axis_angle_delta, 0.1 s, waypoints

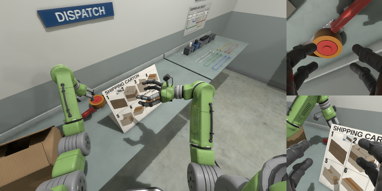R 505 -31 308, 31 91 -26, 95 -33 -1, 80, tips 18 -48 147, 18 48 147, -18 48 146, -18 -48 147. L 631 325 165, 34 4 -94, -3 100 3, 58, tips 19 37 146, 18 -37 147, -18 -37 146, -18 37 146. Base. Camera 114 -5 692, 70 -5 -72, -7 -100 0

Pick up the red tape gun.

right position: 0.1 -0.1 0.0; rotation: -0.71 0.22 -0.67 0.7; gripper: 8.0; thumb: 0.0 -0.1 0.0; index: 0.0 0.0 0.0; middle: 0.0 0.1 0.0; ring: 0.0 -0.1 0.0
left position: -0.4 1.3 -1.5; rotation: 0.39 0.11 -0.91 16.9; gripper: 5.8; thumb: 0.0 0.0 0.1; index: 0.0 -0.1 0.0; middle: 0.0 0.0 0.0; ring: 0.0 0.0 0.0
base: 0.0 0.0 0.0
